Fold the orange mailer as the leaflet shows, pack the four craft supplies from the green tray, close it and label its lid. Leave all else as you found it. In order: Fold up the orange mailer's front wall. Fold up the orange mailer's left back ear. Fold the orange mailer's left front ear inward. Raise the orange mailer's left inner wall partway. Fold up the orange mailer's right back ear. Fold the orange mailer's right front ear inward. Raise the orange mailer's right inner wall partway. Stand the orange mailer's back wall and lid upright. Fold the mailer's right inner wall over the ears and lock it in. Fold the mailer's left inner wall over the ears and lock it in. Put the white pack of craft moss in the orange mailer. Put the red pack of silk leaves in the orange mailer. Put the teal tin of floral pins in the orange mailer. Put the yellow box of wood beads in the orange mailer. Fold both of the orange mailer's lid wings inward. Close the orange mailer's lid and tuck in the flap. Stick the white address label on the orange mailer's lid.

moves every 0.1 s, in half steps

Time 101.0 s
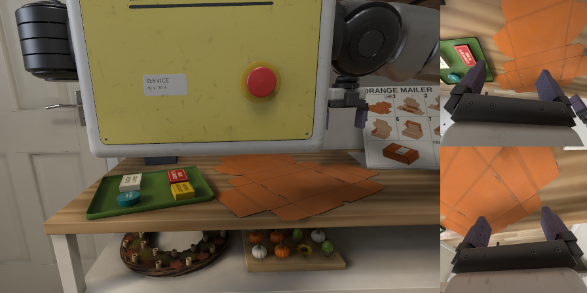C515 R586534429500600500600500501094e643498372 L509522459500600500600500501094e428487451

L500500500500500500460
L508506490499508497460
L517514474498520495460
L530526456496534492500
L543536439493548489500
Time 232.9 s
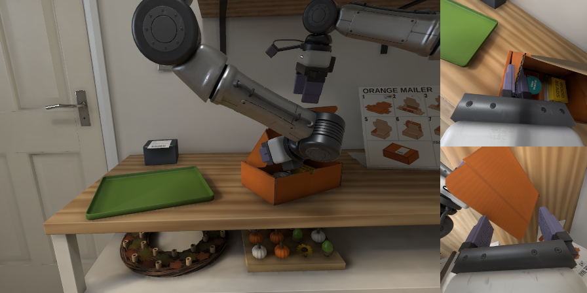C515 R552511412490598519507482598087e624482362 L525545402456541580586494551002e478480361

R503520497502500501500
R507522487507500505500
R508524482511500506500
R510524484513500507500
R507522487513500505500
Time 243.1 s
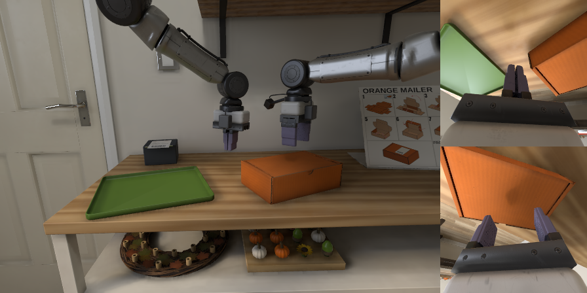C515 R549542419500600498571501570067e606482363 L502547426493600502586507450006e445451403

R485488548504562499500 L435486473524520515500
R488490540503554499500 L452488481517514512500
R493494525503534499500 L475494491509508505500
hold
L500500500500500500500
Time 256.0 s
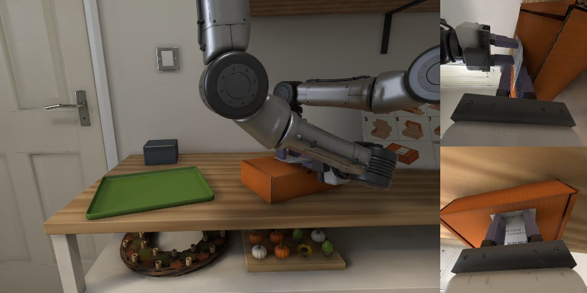C515 R547555427500600501592500539036e598500364 L555550408462517591507599484013e502502355

R501498496 L515494463
R504488489 L517490453500500500527
R514486467 L509490439494498494500
R522496448 L488490430489496488500e476494443
R518510455 L455484429484494484500e441490426
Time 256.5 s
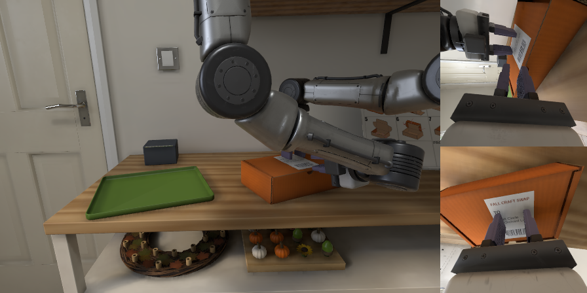C515 R550554420500600500592500539036e601501358 L555548393461524589513597479022e501501346

R508516477 L428476434481494481500
R499512497 L408470453479494480500
R497506501 L401468463480494478500
R501496498 L399466467480494478500
R503486491 L399466467480494478500
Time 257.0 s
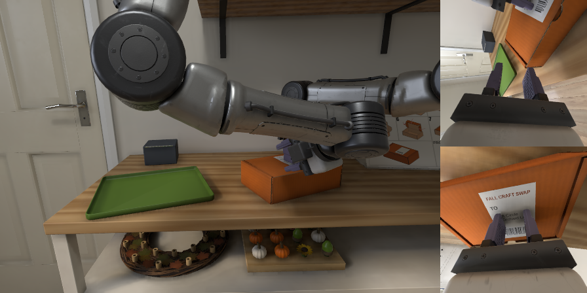C515 R550555418500600500592500539036e602501355 L531540382464548580532587463040e474495332

R513486469 L399468467479492480500e386450481
R522496448 L400468465481492481500e388444488
R520510454 L402468466481494481500
R510516478 L409470468481494481500
R501512498 L425474478486494485500
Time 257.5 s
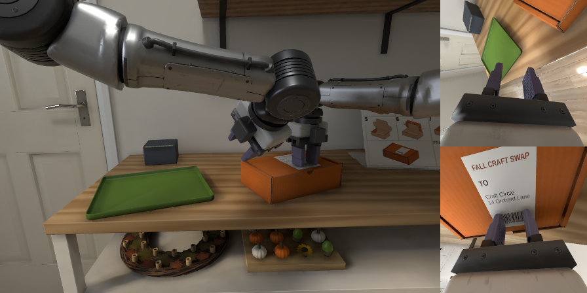C515 R554555410499600500592500539036e607501348 L506531373470567568549572451040e445479328

R502508501 L447482481489496488500
R503506499 L474490489
L491496497
hold
hold
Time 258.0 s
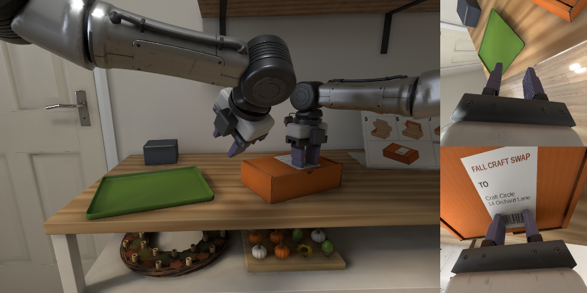C515 R554556410500600501592500539036e606501348 L501529371472570565553568449040e437473328

R503492499498500499500 L500502500500500500540
R503478499498500499540 L502502501500500500540
R502456501498500499540 L500500500500500500540
R509442505500500500540 L500500500500500500540
R535440514500500500540 L500500500500500500540
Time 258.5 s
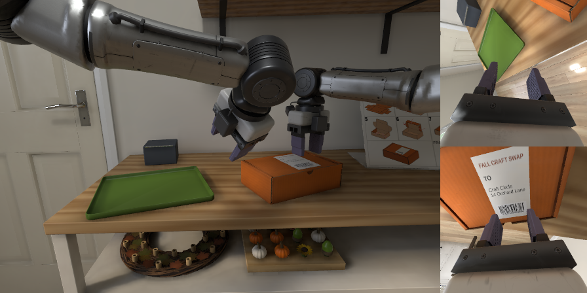C515 R555546411500600500592500539052e607501347 L501530371472570565553568449061e437473328

R566446523500500500540 L502500501500500500534
R586460532500500500534
R594472535
R597478536
R598478534
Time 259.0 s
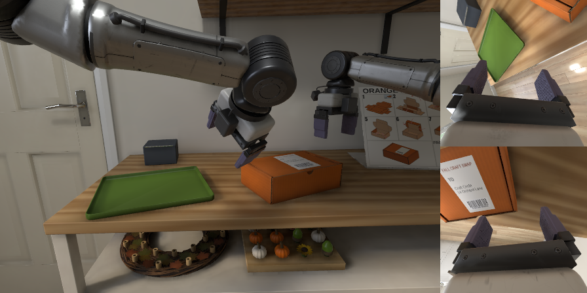C515 R579537419499600500592501539091e619501349 L501530371472570565553568449090e437473328

R594480535
R588482533
R571484527
R551488518
R526494509
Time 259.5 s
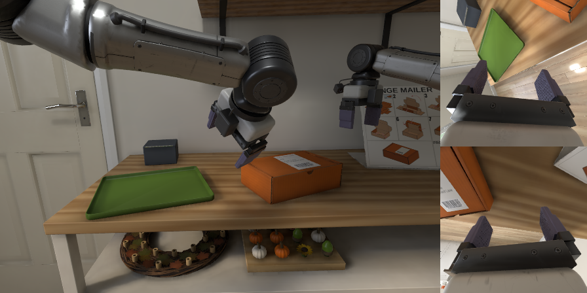C515 R597533426499600500592501539091e631500353 L501530371472570565553568449090e437473328

hold
hold
hold
R500500500
hold
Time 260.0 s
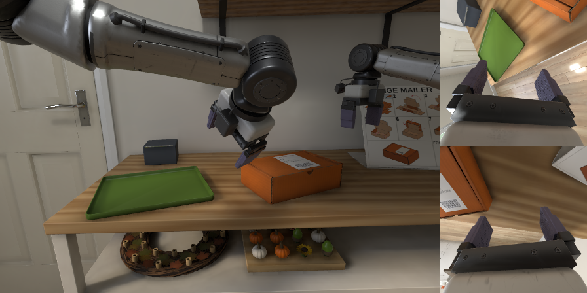C515 R598533426500600500592500539091e632500353 L501530371472570565553568449090e437473328

hold
hold
hold
hold
hold
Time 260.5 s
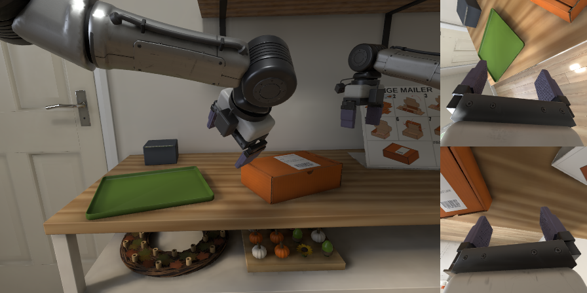C515 R598532426500600500592500539091e632500353 L501530371472570565553568449090e437473328

done
